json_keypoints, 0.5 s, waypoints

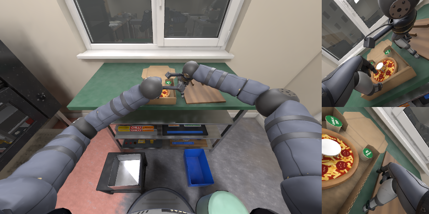R 693 -130 18, 1 -8 -100, 100 7 0, 70, tips 15 -12 123, 16 102 125, 6 44 74, -10 40 66, -22 39 60. L 582 16 87, 34 0 -94, -94 0 -34, 17, tips 15 -24 125, 15 -70 125, 6 -44 74, -10 -40 66, -22 -39 60. Base. Head 0 46. Camera 131 0 442, 70 0 -72, 0 -100 0
{"right": {"points": [692.3, -119.4, 137.6, 648.6, -132.5, 17.8, 738.2, -126.6, 18.2], "thumb": [15.3, -12.1, 123.0], "index": [15.6, 101.7, 125.0], "middle": [6.4, 43.8, 74.4], "ring": [-10.1, 40.4, 65.8], "little": [-21.6, 39.1, 59.8]}, "left": {"points": [541.4, 15.9, 199.5, 564.6, 16.1, 80.3, 599.6, 16.2, 92.9], "thumb": [15.1, -24.3, 124.7], "index": [15.3, -69.6, 125.0], "middle": [6.5, -43.5, 74.4], "ring": [-9.8, -40.1, 66.0], "little": [-21.5, -39.1, 59.6]}, "base": [0.0, 0.0, 0.000], "head": [0.000, 0.800]}

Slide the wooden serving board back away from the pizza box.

{"right": {"points": [716.7, -162.3, 134.5, 672.2, -183.1, 15.9, 763.4, -176.9, 15.8], "thumb": [14.1, -11.7, 122.9], "index": [14.5, 107.3, 123.3], "middle": [6.4, 43.9, 74.5], "ring": [-10.1, 40.3, 65.4], "little": [-21.0, 38.9, 59.5]}, "left": {"points": [541.3, 15.8, 199.5, 564.4, 16.0, 80.3, 599.5, 16.1, 92.9], "thumb": [15.3, -24.2, 123.8], "index": [15.2, -69.7, 125.0], "ring": [-9.9, -40.1, 65.7], "little": [-21.3, -39.1, 59.6]}}
